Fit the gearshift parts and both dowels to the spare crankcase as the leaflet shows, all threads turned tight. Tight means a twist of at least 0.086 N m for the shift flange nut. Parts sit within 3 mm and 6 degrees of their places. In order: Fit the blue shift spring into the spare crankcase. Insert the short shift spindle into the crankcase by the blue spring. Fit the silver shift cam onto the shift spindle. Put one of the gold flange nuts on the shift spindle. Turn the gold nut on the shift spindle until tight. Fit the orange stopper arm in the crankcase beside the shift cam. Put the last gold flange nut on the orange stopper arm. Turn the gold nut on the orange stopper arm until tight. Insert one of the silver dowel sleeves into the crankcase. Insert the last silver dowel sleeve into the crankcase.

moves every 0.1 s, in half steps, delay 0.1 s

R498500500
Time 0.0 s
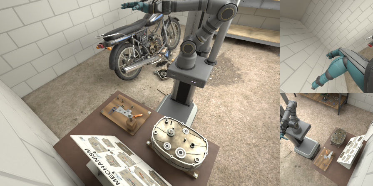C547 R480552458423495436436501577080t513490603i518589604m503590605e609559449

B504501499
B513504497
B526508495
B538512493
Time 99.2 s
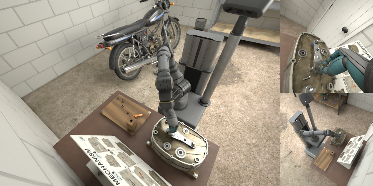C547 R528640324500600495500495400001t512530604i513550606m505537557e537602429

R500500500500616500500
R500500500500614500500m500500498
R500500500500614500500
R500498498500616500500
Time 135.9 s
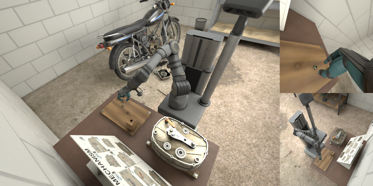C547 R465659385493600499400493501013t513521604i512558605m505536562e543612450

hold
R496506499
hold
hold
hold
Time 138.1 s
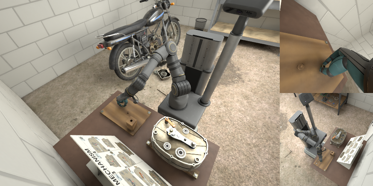C547 R462671383495600500400495505002t513528604i514549605m505536559e538609444

Ri501490496m500500497
R500492500
R502482498500498500500
R511464491500488500500m500500498
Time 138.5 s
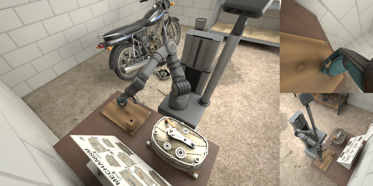C547 R462670383495600500400495505002t513528604i514549605m505536556e539609445

R523450481502472500500
R545440465502448498500e502538545
R560438455504430497500m500501498e491554555
R567444450502416496500e479566554
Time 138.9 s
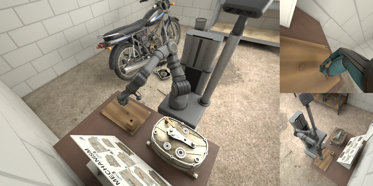C547 R467661379495600500401495484002t513528604i514549605m505537554e539615452

R565450452502412496500e466566542
R562456456502410496500e454564528
R560460457502410496500e442560513
R556464457502408496500e436556500
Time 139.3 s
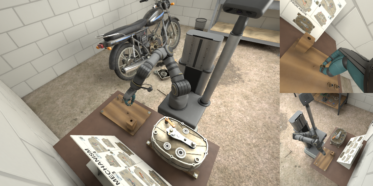C547 R479652371496600500424497436002t513528604i514549605m505538553e532626458

R556466457501408496500e439538486
R554468459501410496500e445520475
R554468461501410496500e456500468
R554470461501410496500
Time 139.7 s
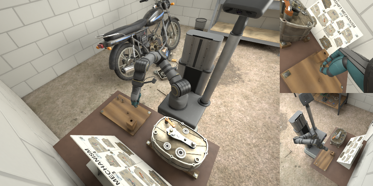C547 R489646363499600500470499405002t513528604i514549605m505538553e522631454

R554470459501410496500
R556470459499410496500e441500438
R556470459498412498500e446492431
R560470457498412498500
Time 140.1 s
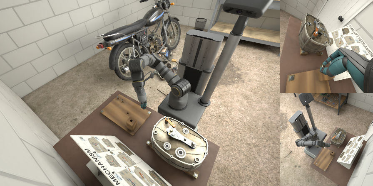C547 R498641357501600499519499402002t513528604i514549605m505538553e514631447

R562470454498412498500
R567472450496410498500
R571472447496412498500
R576476445496418498500e469496383
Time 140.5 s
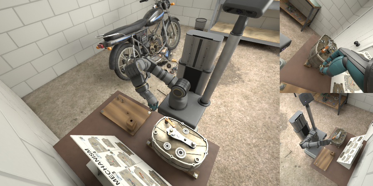C547 R511635348503600499573497432002t513528604i514549605m505538553e503629426

R578482444498428498500e480496387
R562500456498446498500t502511497i501491497
R540514471498466498500e498498455
R518516488
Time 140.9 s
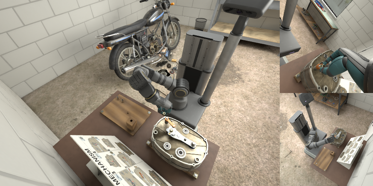C547 R523633339504600499594496466002t513528604i513549605m505538553e501629411

hold
R500502500500500500500
hold
hold
hold
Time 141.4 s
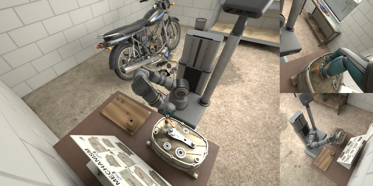C547 R525635338505600499596495472002t513529604i513549605m505538553e501629410

R500500500
R500504500
R500508502
R500510502
R500508502
R500506500
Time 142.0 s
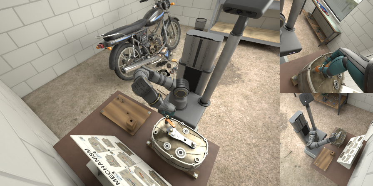C547 R525636338505600499596495472002t513529604i513549605m505538553e500630411

R500506500500498500500
R498508500
R498510500
hold
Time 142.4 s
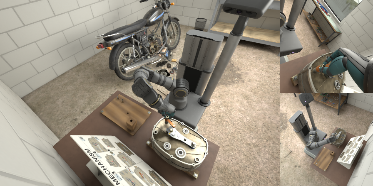C547 R525638338505600499596495473002t513529604i513549605m505538553e500630411

R500502500
hold
R500500500
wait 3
Rt500510497
R500500500500504500500
R500500500500524500500
R500500500500550500500
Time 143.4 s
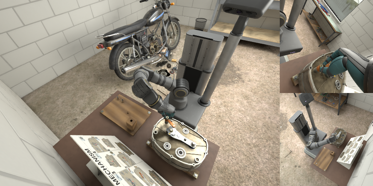C547 R525638338505600499596495472002t513529604i513549605m505538553e500630412

R500500500500582500500
R500500500500606500500e548466609
R500500500500618500500
R500500498498622500500e591446605
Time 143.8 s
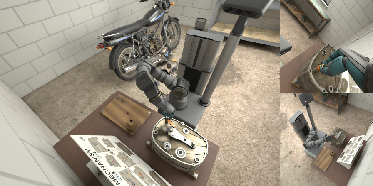C547 R525638338503600497569495427002t512529604i513549605m505538553e508624430

R500500498498624500500
R498500498498624500500e629432563
R498502498500624500500
R498500498500624500500e636434508
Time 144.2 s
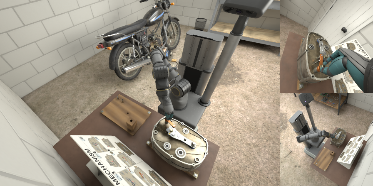C547 R525638338499600495499495400002t512529604i513549605m505538553e531612442

R498502498500624498500
R498502500498624498500
R498502500498624500500e587450435
R498500500498624500500
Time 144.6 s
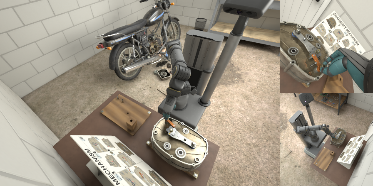C547 R525638338496600496429495429002t512529604i513550605m505538553e552601436

R496500499500624500500t503509497
R496500499500624500500
R496500499500624500500
R498500500498622500500
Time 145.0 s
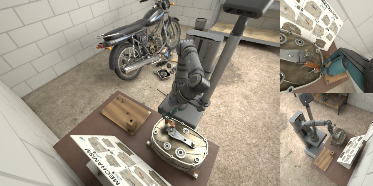C547 R525638338495600500400495499002t513528604i513549605m505538553e559595417

R498500500498608500500
R498500500500590500500t501509497i501493497
R498500500500558500500t500503499i500497499
R498500500500530500500t500499500i500501500
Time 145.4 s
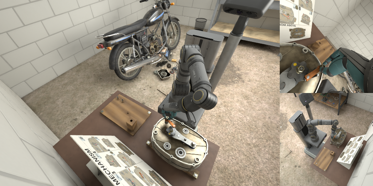C547 R525638338495600502417495555002t513528604i513549605m505538553e558594403

Ri500501500
Rt501498500i500502500
Rt501498500i500502500
Rt501495500i500505500m500500501
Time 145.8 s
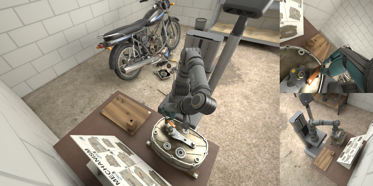C547 R525638338495600503425495565006t513526604i513552605m505538553e558595399

Rt500495500i500506500m500499504
hold
R498500500500496498500t499498500m500499506
R500496500502472498500m500500505
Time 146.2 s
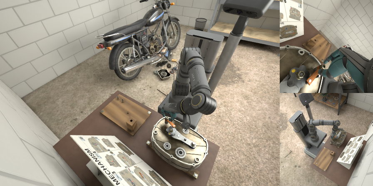C547 R525638338496600503424495565013t513521604i513557605m505537556e558595399

R502494502502442498500m500500503
R502494502500406500500m500500502
R500496502500382500500m500500502e497504619
R500498502500368500500
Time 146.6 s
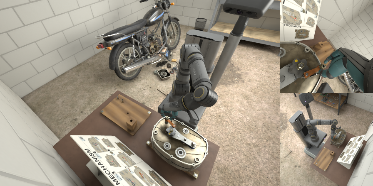C547 R525637338495600501402495521013t513521604i513558605m505536561e559594413

R498498504500362500500
R498500504498362500500m500500501e459542626
R498498502498362498500
R496500499500362498500e411556583
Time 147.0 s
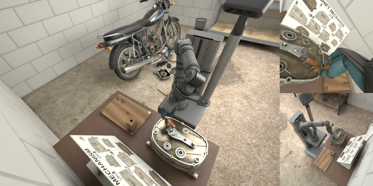C547 R525637338496600497421495440013t513521604i513558605m505536562e552601436

R496498499500360500500
R494500499498360500500e361568526
R494500499498360500500
R494504497500362500500e344578458
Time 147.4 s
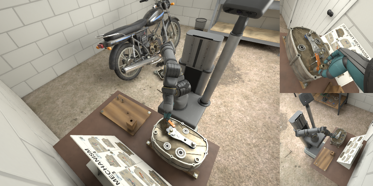C547 R525637339500600495495495400013t513521604i513558605m505536562e530612442

R496504498500362500500t500502500i500498500
R499506496500378500500t500505500i500496500
R499504496498398500500i500496500
R501502496498436502500t500504500i500495500
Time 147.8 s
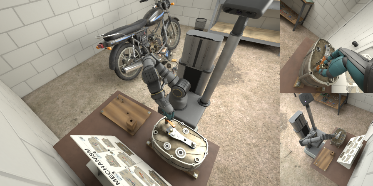C547 R525638338504600496566494425008t513524604i513555605m505536562e508624429

R500500498500468502500t500504500i500495500
R500500500502488502500t500504500i500495500
R500500500502498500500t500504500i500495500e495504495
R500500500500520500500i500499500e508498519
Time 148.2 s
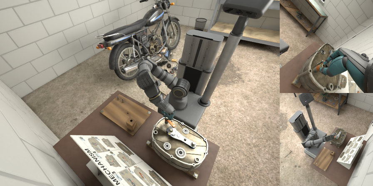C547 R525638338504600497577495436003t513528605i513551606m505536562e506625424

R500500500500550500500t500505499i501493498
R500500502500582500500t501511496i502488495m500500498
R500498502500604500500t502516494i503483493m500500497e588450584
R500500502500618500500
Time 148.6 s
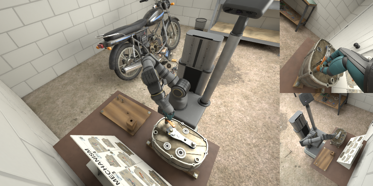C547 R525638338503600496543495410001t512529604i513550605m505536561e515620435

R500500502500622500500i503483493m500500497e629434559
R500500502500624500500m500500497
R500500500500624500500e636438506
R502500500500624500500m500500497
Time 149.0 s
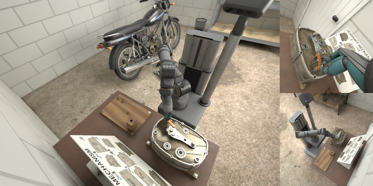C547 R525638338499600495478495402000t512530604i515550606m505536558e532611443

R502500500500622500500
R500500498500622500500e585452432
R500500498502624500500t504515494m500500498
R500500498502624502500
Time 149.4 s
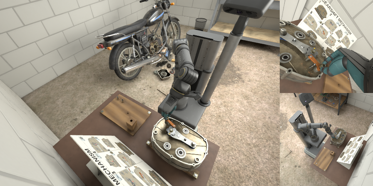C547 R525638338496600498412496453001t512530604i515550605m505536555e556599432

R500500498502624502500
R500500498500622502500m500501499
R501500496500620500500
R498500498500606500500
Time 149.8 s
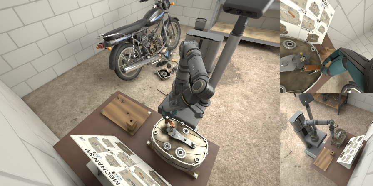C547 R525638338495600502404495527001t513530604i515550605m505537553e559594411

R496500498500588500500t503512496i501486495
R498498500500556500500t502505499i500495499
R498498500500530500500t500499500i500501500
Ri500501500
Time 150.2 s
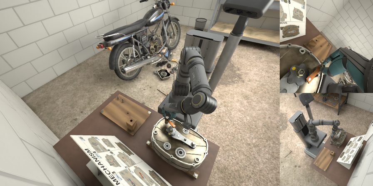C547 R525638338496600503424495564003t512529604i515551606m505537553e558595399

Rt500499500i500502500
Rt501498500i500502500
Rt501495500i500505500m500500501
Rt501494500i499505500m500499505
Rm500499506
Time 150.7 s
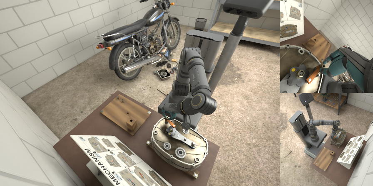C547 R525638338496600504424495565008t513525604i515555606m505537554e558595399

Rt500497500i498502499m500499506
R498498500500488500500m500500505
R498496500500462500500
R498496502500428500500
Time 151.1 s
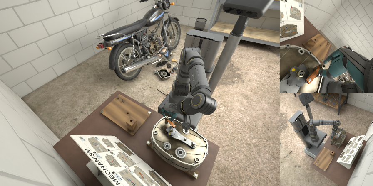C547 R525638338496600503422495562013t513521604i513558605m505536561e558594401

R500496502500398500500
R499498504500380500500e500508623
R499498504498370500500
R498500502498368500500
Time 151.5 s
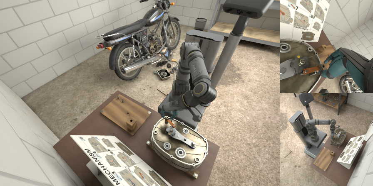C547 R525637338495600501400495504013t513521604i513558605m505536562e559596421

R496498501500368500500e461540614
R496498499500368500500
R496500499500368500500e414550576
R496500499498368500500
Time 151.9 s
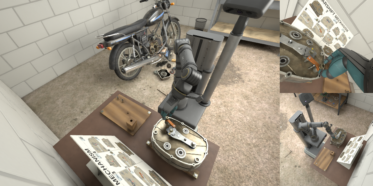C547 R525637338497600497430495429013t513521604i513558605m505536562e549603439

R496500499500368500500e368560525
R494498499500368500500
R494500499500368500500e350570462
R496502498500366500500
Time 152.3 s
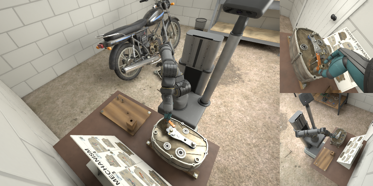C547 R525637338500600495504495400013t513521604i513558605m505536562e525614441

R496504498500366500500
R499506496500376500500t500505500i500497500e401554394
R501504496500394500500
R501504496500422502500i500497500
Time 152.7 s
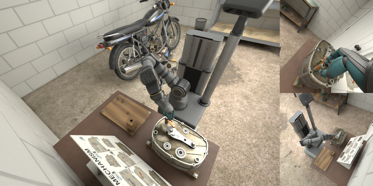C547 R525638338505600497575494434011t513523604i513557605m505536562e505625424

R500502498500454502500t500504500i500496500
R500500500500480502500t500503500
R500498500500492500500t500504500i500496500
R500498500500508500500t500504500i500496500
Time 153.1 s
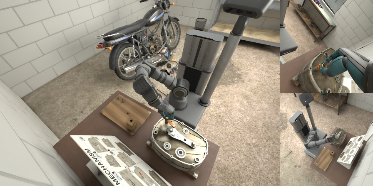C547 R525638338505600498590495457004t513528604i513553605m505536562e503626417

R500500500500534500500t500504500
R500500502500564500500t500502499
R500500502500592500500t501508497i502492497m500500498e551470589
R500500502500608500500t502514494i503486494m500500497
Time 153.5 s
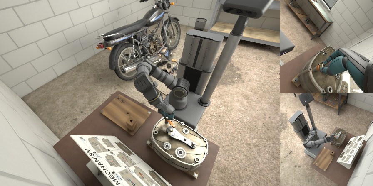C547 R525638338504600497582495442002t512529605i513552606m505536562e505624423

R500500502500616500500t502515494i502485494
R500500502500618500500m500500497e617442576
R500498500500618500500m500500497
R500498500500618500500
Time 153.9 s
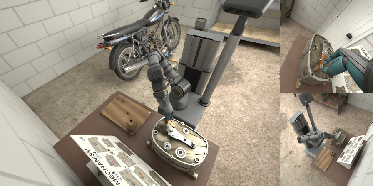C547 R525638338501600495517495402000t512531604i513551605m505536558e527613442

R500500500500620500500i503485494m500500497e634442505
R500500498500620500500
R500500498500618500500
R500500498500618500500m500500498
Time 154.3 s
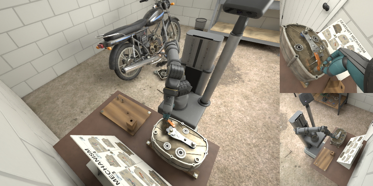C547 R525638338497600496446495416000t512531604i514551605m506537555e551603439

R500500498498618500500e560460423
R500500498498618502500
R498498498500618502500
R498500498500618500500t503514495i501486495m500501499
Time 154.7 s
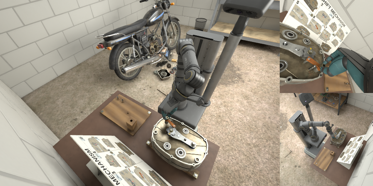C547 R525638338495600499404495474000t512530604i514550605m506537554e560596424

R498500498500620500500
R498500498500612500500
R496500499500596500500
R496498499500570500500t502508498i501492498
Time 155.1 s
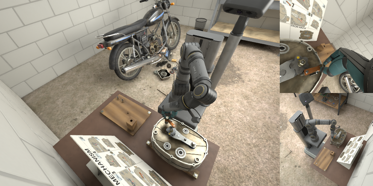C547 R525638338495600502407495537001t513530604i513550605m506537553e559594408

R496498499500540500500t500501500i500499500
Rt500499500i500501500
R498500502500504500500t500499500i500502500
Rt501499499i500502499
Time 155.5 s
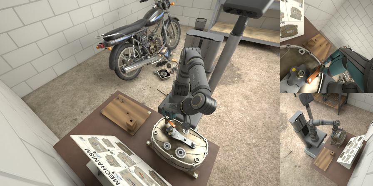C547 R525638338496600503424495565004t512528604i513552605m506537553e558595399

Rt501498500i500503500
Rt501494500i500504500m500500502
Rt501494500m500499506
Rt500495500i500503500m500498506
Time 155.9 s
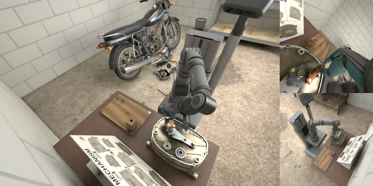C547 R525638338496600503424495565009t513524604i513555605m506537554e558595399

R498498500500486500500t500498500m500499506
R498496500500460500500m500500502
R500494500500424500500m500500502
R500494502500392500500m500500502
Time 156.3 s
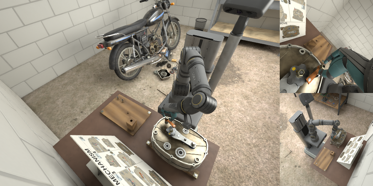C547 R525638338496600503419495558013t513521604i513557605m506536560e558594401

R500496502500370500500e505512630
R499498504500362500500
R498500502500358500500m500501501
R498500502500358498500e457542617
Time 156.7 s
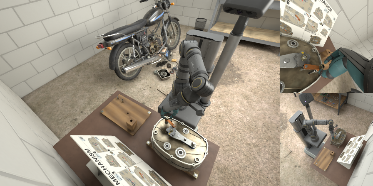C547 R525638338495600500401495488013t513521604i513558605m506536561e560596422

R498500502498358500500
R496498499498358500500e396552571
R494498499498360500500
R494500499500360500500e348562507
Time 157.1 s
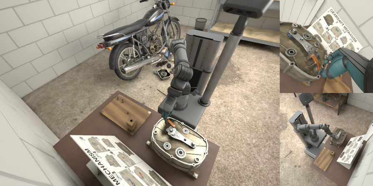C547 R525637339497600496446495416013t513521604i513558605m506537562e549604441

R494502499500358500500
R494504497500358500500e342570439
R497506496500366500500t500504500i500497500
R499506494500386500500
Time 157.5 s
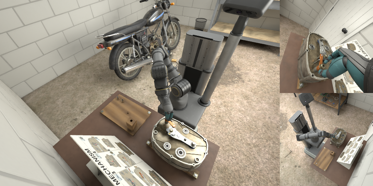C547 R525637339502600495531495405013t513521604i513558605m506537562e522616439

R501504496500416502500t500504500i500497500
R501502496500452502500t500504500i500497500
R500500500500478502500i500497500
R500500500500492500500t500503500i500496500
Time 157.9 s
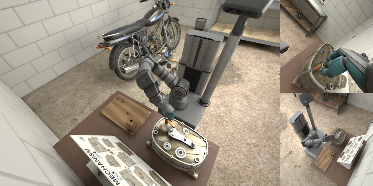C547 R525638338504600497578495437007t513525604i513554605m506537562e508622426

R500498500500508500500t500503500i500496500e501502506
R500498500500536500500t500503500i500498500e518492533
R500498502500568500500t499500500i500499500
R500500502500596500500t500505498i501495498
